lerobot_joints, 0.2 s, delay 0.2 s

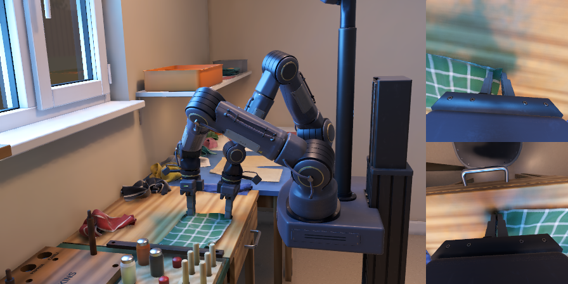R joints -68 59 -33 114 23 23 24, 346 39 779, 12 0 -99, 0 100 0, 3. L joints -5 61 26 90 -56 58 -116, 482 27 779, 0 6 -100, 4 -100 -6, 18. Torso joints 466. Base. Camera 41 1355 1353, 25 -94 -23, -97 -25 -4
{"right_j1.pos": -67.6, "right_j2.pos": 59.0, "right_j3.pos": -32.8, "right_j4.pos": 114.4, "right_j5.pos": 22.6, "right_j6.pos": 23.2, "right_j7.pos": 23.7, "right_grip.pos": 2, "left_j1.pos": -4.7, "left_j2.pos": 60.7, "left_j3.pos": 26.1, "left_j4.pos": 89.7, "left_j5.pos": -55.8, "left_j6.pos": 58.4, "left_j7.pos": -116.3, "left_grip.pos": 16, "t1.pos": 465.8, "forward.pos": 0.0, "left.pos": 0.0, "turn_left.pos": 0.0}

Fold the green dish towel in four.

{"right_j1.pos": -67.6, "right_j2.pos": 59.0, "right_j3.pos": -32.8, "right_j4.pos": 114.4, "right_j5.pos": 22.6, "right_j6.pos": 23.2, "right_j7.pos": 23.7, "right_grip.pos": 5, "left_j1.pos": -6.3, "left_j2.pos": 60.8, "left_j3.pos": 26.3, "left_j4.pos": 88.8, "left_j5.pos": -55.1, "left_j6.pos": 60.1, "left_j7.pos": -115.8, "left_grip.pos": 33, "t1.pos": 465.9, "forward.pos": 0.0, "left.pos": -0.1, "turn_left.pos": 0.0}
